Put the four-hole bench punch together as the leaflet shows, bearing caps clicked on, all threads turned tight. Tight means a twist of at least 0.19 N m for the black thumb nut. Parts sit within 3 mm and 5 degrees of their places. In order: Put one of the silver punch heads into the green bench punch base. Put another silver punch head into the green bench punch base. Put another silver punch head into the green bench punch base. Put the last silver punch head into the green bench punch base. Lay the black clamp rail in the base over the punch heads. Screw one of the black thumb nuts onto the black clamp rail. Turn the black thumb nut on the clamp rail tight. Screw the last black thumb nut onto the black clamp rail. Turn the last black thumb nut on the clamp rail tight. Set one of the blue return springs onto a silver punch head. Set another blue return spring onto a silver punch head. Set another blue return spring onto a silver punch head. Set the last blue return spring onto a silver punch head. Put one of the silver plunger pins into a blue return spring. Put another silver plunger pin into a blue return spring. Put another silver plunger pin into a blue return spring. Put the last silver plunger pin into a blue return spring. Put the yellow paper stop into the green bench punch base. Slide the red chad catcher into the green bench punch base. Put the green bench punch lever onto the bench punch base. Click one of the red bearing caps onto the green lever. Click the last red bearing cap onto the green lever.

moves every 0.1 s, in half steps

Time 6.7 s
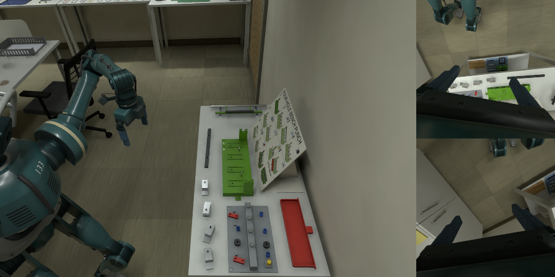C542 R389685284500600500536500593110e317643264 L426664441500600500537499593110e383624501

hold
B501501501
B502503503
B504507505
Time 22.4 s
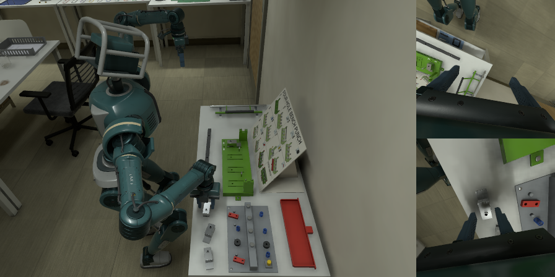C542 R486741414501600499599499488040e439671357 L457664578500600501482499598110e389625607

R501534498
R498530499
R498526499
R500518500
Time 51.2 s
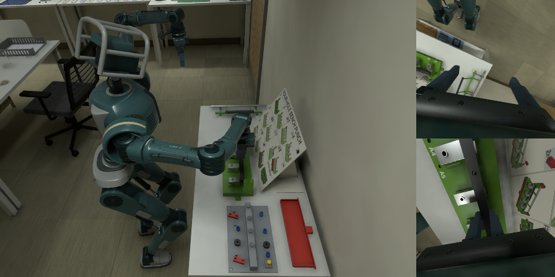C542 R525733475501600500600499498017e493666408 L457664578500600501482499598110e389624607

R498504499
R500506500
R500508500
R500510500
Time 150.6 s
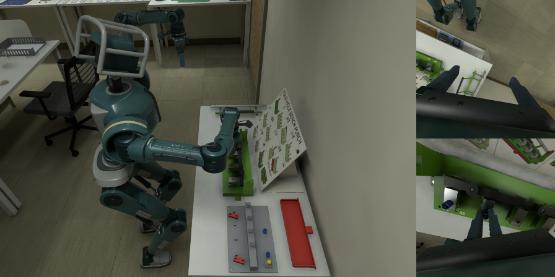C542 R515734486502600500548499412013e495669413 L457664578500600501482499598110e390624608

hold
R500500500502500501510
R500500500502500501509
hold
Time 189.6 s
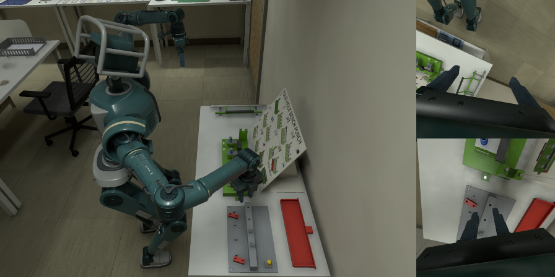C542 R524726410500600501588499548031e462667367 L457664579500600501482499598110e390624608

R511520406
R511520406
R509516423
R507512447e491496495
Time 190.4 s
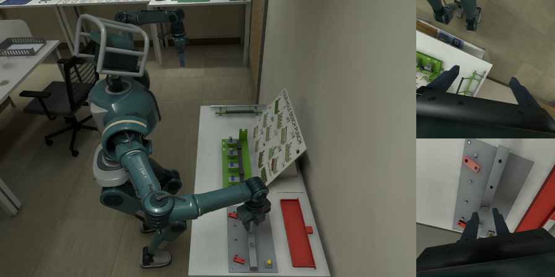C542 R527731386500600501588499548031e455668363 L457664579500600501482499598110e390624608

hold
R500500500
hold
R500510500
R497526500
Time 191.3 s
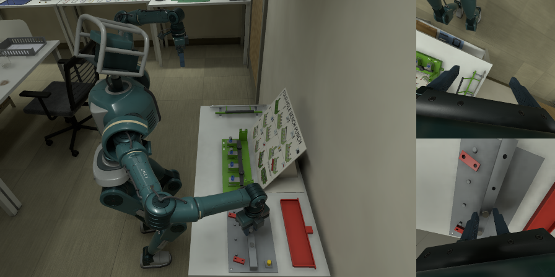C542 R527739386500600501588499548031e456670364 L457664578500600501482499598110e390624608

R500506500
hold
hold
R500500500500500500481
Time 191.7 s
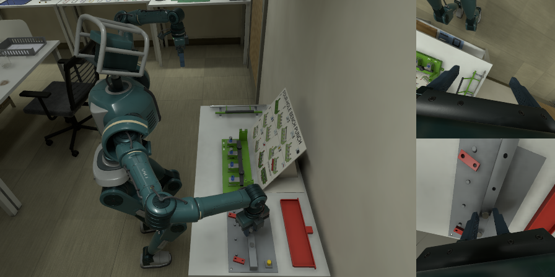C542 R527740386500600501588499548031e456670364 L457664579500600501482499598110e390624608

hold
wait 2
R500500500500500500495
hold
R500498500500500500495
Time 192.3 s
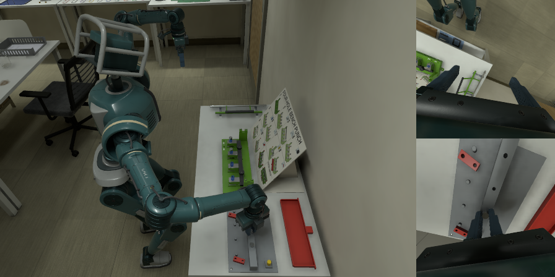C542 R527740386500600500588499548015e456670364 L457664579500600501482499598110e390624608

R500484500
R502466501
R499452502
R498448506
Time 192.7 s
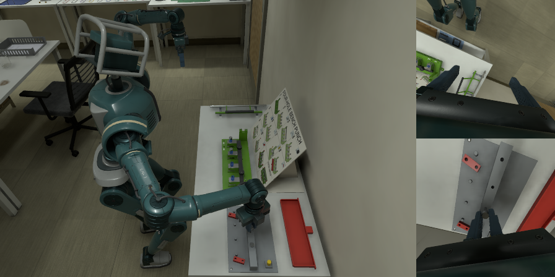C542 R527732386501600500588499548015e455669363 L457664578500600501482499598110e390624608

R495456530
R492466560
R490476587
R487484603e529490518 Le500502500
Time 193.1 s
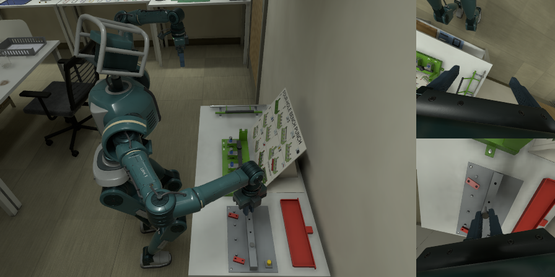C542 R525725401501600500588499548015e457668364 L457664578500600501482499598110e390624608

R484488609e538490523
R484488609e540488527
R483488610
R483488610
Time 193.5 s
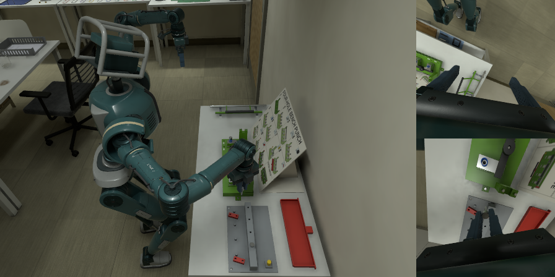C542 R521722424500600500588500548015e466665370 L457664579500600501482499598110e390625608

R484486609
R483488607
R484488609
R484488606
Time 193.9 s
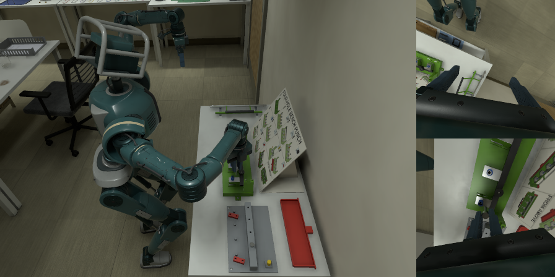C542 R517720448500600500588500548015e478663381 L457664578500600501482499598110e390625608

R486492597
R487498584500500500500
R491504561e527490542
R495508536e516494527
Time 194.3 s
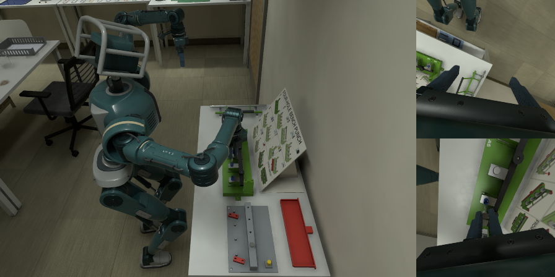C542 R515720464500600499588500548015e486662394 L457664579500600501482499598110e390624608

R498508514
R499508504
R500506503
R500504500
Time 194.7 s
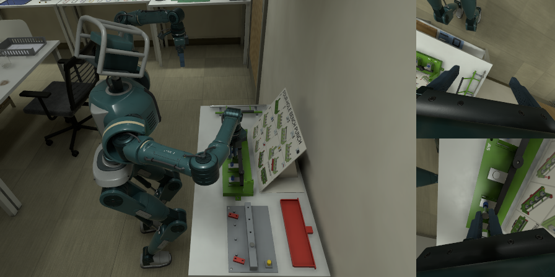C542 R514721466500600500588500548015e487662395 L457664578500600501482499598110e390624608

hold
hold
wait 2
R500502500
R501504498
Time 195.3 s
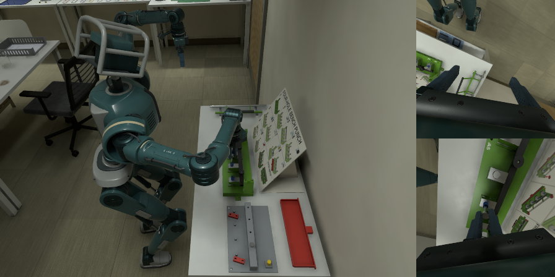C542 R514722466500600500588500548015e487662395 L457664579500600501482499598110e390624608

R501506498
R500508500
R500510500
R500512500
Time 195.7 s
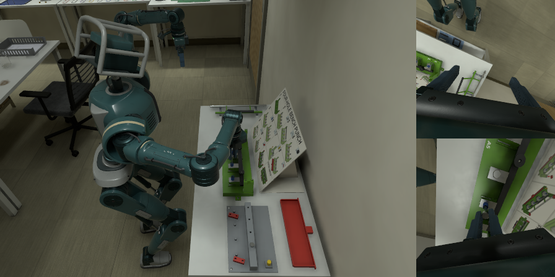C542 R514723465500600500588500548015e487663395 L457664579500600501482499598110e390624608

R500512500
R500510500
R500510500
R500510500
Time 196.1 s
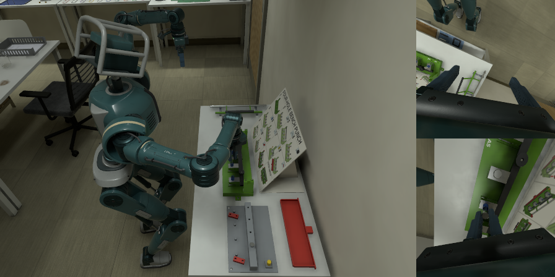C542 R514726465500600500588500548015e487664395 L457664579500600501482499598110e390624608

R500510500
R500508500
R500510500
R500512500
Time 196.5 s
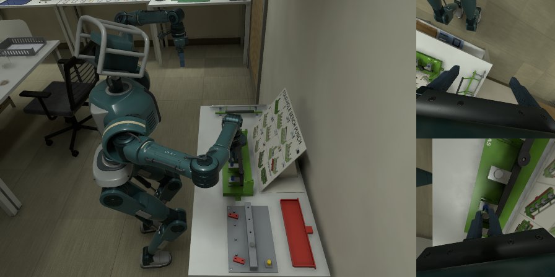C542 R514728465500600500588500548015e488665395 L457664579500600501482499598110e390624608

R500510500
R500510500
R500510500
R500510500
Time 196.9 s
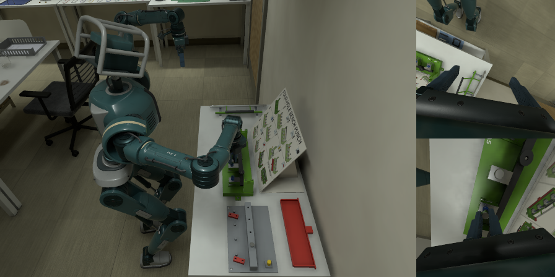C542 R514730465500600500588500548015e488666395 L457664578500600501482499598110e390624608

R500510500
R500508500
R500504500
R500502500
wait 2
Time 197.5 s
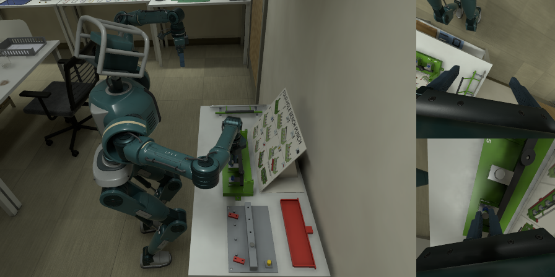C542 R515731466500600500588500548015e488667395 L457664579500600501482499598110e390624608

R500502500502500501510
R500502500502500501509
hold
hold
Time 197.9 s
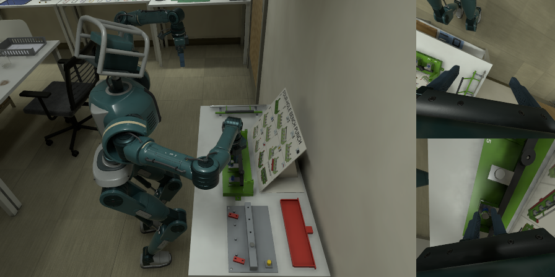C542 R515732466500600500588500548024e488667395 L457664578500600501482499598110e390624608

R500490500
R500472500
R502466480
R507474447
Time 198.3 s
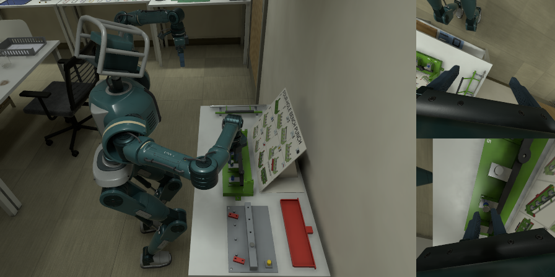C542 R515727462500600501588500548024e487666394 L457664579500600501482499598110e390624608

R510482419500500500507
R511484403
R512484399
R513484394e444494440
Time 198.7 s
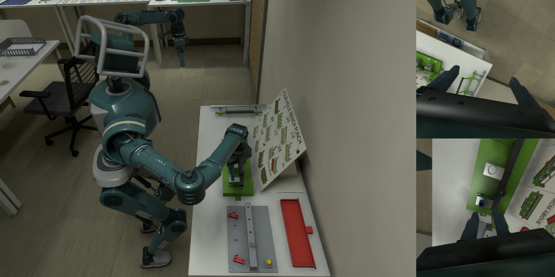C542 R517723441500600501588500548031e477665380 L457664579500600501482499598110e390624608

R513492394e443498444
R513502397e444506451
R513510397e449506461
R513516397
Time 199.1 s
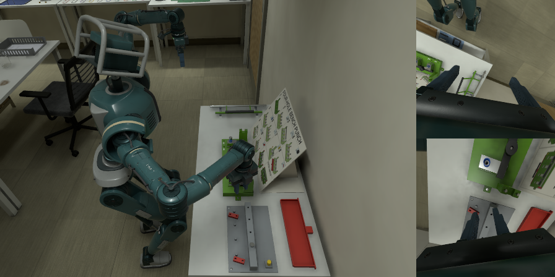C542 R520724418500600501588500548031e465666369 L457664579500600501482499598110e390624608

R513518397
R512518396
R512518396
R513518397
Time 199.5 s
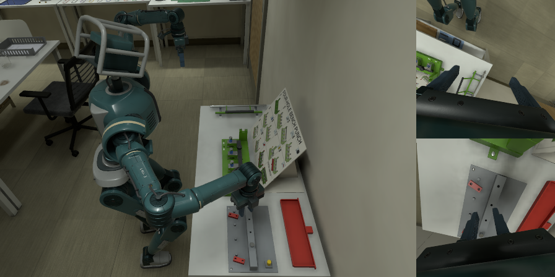C542 R523728396500600501588500548031e456668364 L457664578500600501482499598110e390624608

R513518397500500497500
R512518399
R510514416
R508510443
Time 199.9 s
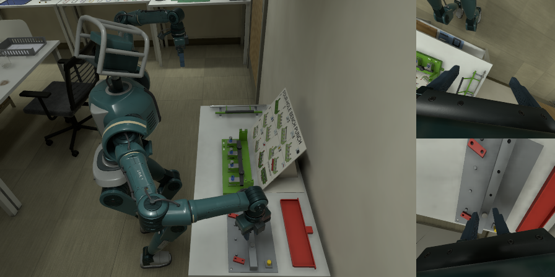C542 R526731376501600501588499548031e451669362 L457664578500600501482499598110e390624608

R505506467
R503502481
R502502491
hold
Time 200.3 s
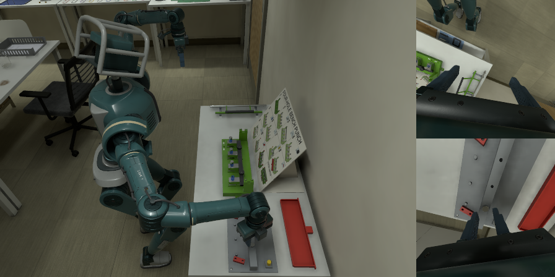C542 R527732372501600501588498548031e451669362 L457664578500600501482499598110e390624608

hold
R499500502
hold
R500508500
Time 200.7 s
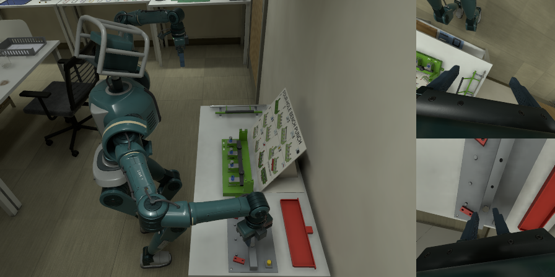C542 R526732372501600501588498548031e451669362 L457664579500600501482499598110e390624608

R499524502499500502500
R499534502
R500532500
R500524500
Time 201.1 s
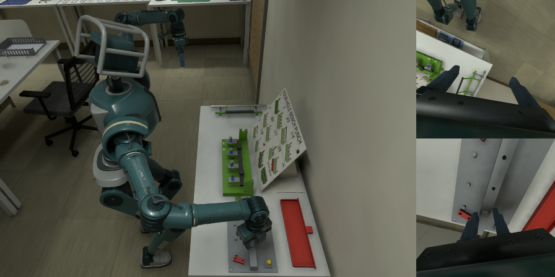C542 R526739372500600500588500548031e452670362 L457664578500600501482499598110e390624608

R500514500
R500506500
hold
hold
R500500500500500500481
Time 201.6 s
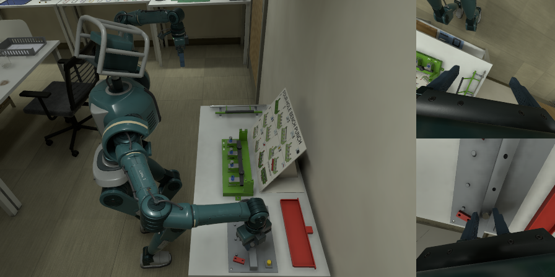C542 R526740372500600500588499548031e453671362 L457664579500600501482499598110e390624608

hold
hold
hold
R500496500500500500495
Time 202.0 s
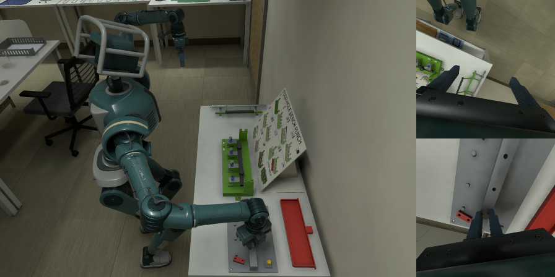C542 R526740372500600500588499548015e453671362 L457664579500600501482499598110e390624608

R500482500
R500466500500502500495
R500454500
R499450504
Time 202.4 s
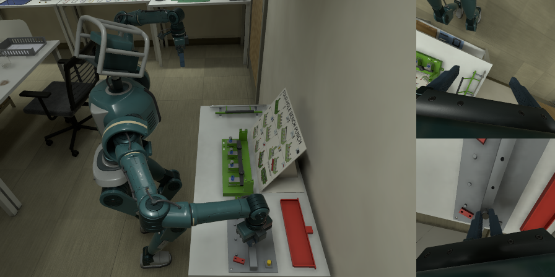C542 R526733372501600501588499547015e452670362 L457664578500600501482499598110e390624608

R495456527
R491464556e502486501 Le501500498
R488476580
R485484596
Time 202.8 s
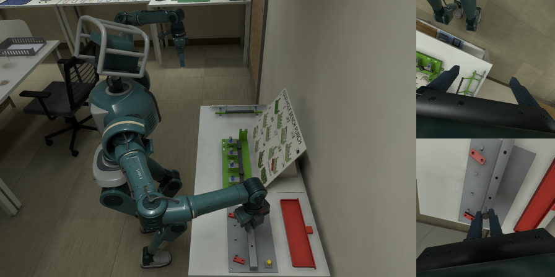C542 R524725383501600500588499547015e452667362 L457664579500600501482499598110e390624608

R484490603
R484488603
R482488602
R482488602
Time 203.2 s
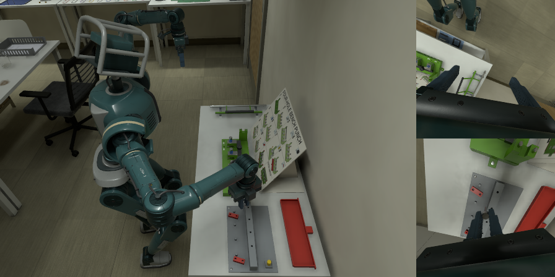C542 R521723406500600500588500547015e457667364 L457664579500600501482499598110e390624608

R484488603
R484488603e546488530
R484488603e549486535
R484490600e552486543
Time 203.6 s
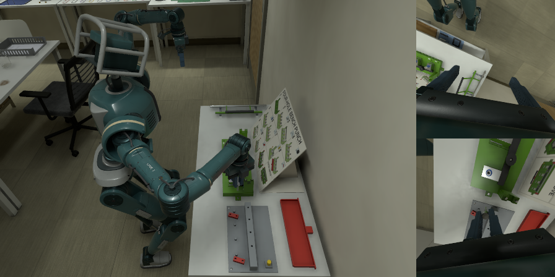C542 R517720428500600500588500547015e467664371 L457664578500600501482499598110e390623608

R486492589
R490494571
R493502547
R496508526
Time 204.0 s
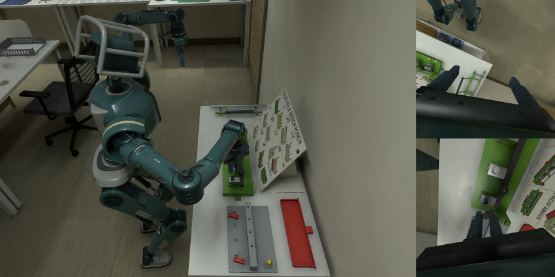C542 R514719444500600500588500547015e476663379 L457664579500600501482499598110e390624608

R498508511
R499508504
R499506502
R500504500
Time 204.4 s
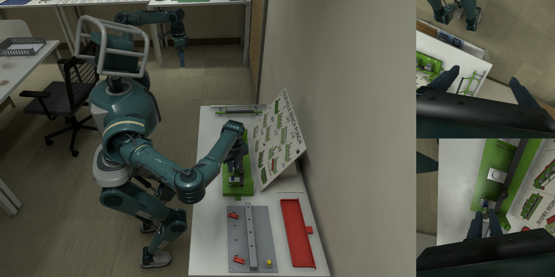C542 R514721446500600500588500547015e476664380 L457664578500600501482499598110e390624608

hold
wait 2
R500500500
R498502499
R498506499
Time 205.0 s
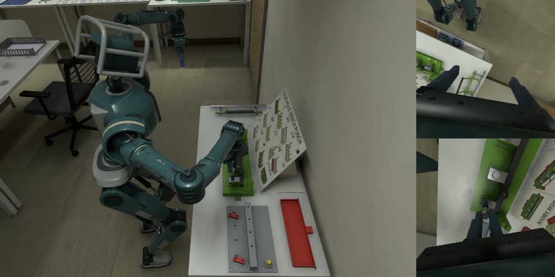C542 R514721446500600500588500547015e476664380 L457664579500600501482499598110e390624608

R500508500
R500510500
R500510500
R500510500
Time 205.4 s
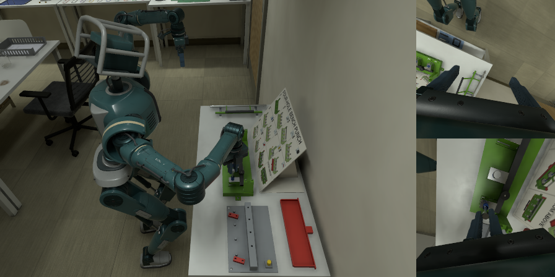C542 R514724446500600500588500547015e476665380 L457664579500600501482499598110e390624608

R500510500
R500510500
R500510500
R500510500
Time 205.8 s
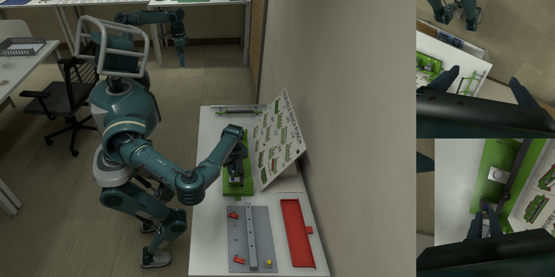C542 R514726446500600500588500547015e477665380 L457664579500600501482499598110e390624608

R500510500
R500510500
R500510500
R500510500
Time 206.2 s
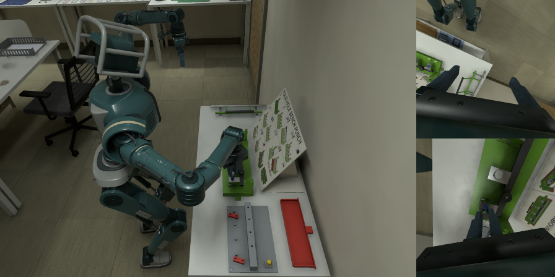C542 R514728446500600500588500547015e477666380 L457664579500600501482499598110e390624608

R500510500
R500510500
R500510500
R500510500
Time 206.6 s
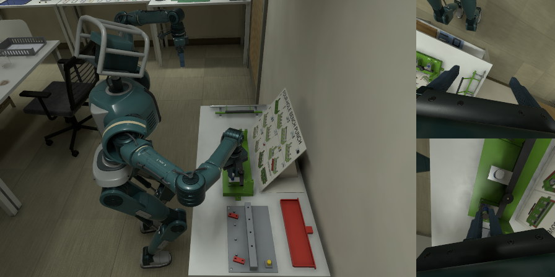C542 R514730446500600500588500547015e477667380 L457664579500600501482499598110e390624608

R500510500
R500508500
hold
hold
R500500500500500500510
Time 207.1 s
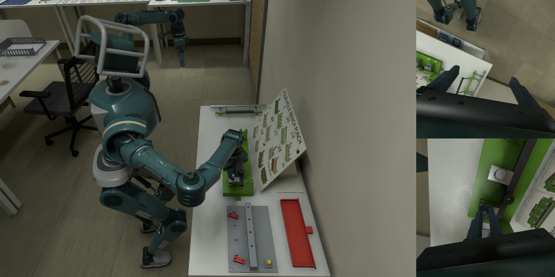C542 R514732446500600500588500547015e477668380 L457664579500600501482499598110e390624608

R500500500500500500509
hold
hold
R500498500
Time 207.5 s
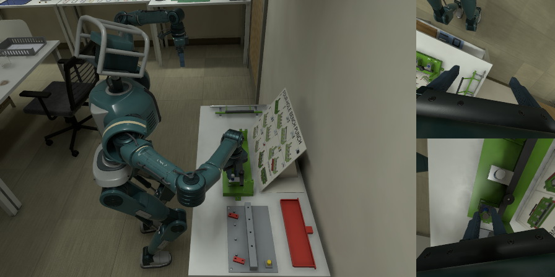C542 R514732446500600500588500547024e477668380 L457664579500600501482499598110e390624608

R500490500
R502478494
R509464468
R517456438500500500505
